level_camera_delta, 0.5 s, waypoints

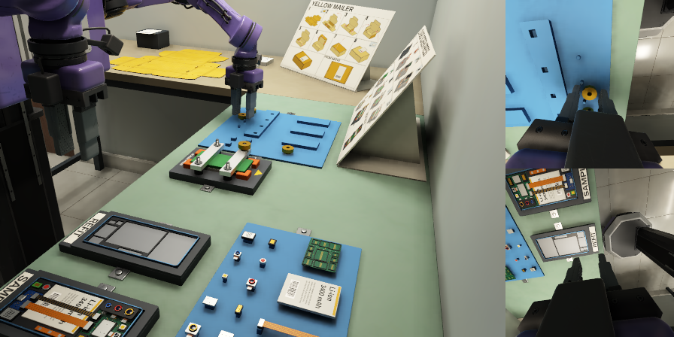R -245 254 541, 0 100 0, -95 0 32, 33. L -12 389 1098, 0 100 0, -83 0 56, 37. Base. Camera 411, 2 46 89, 100 -4 0

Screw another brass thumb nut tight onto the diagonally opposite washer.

R499499499500501501500 L499500500500501500463 B500500500
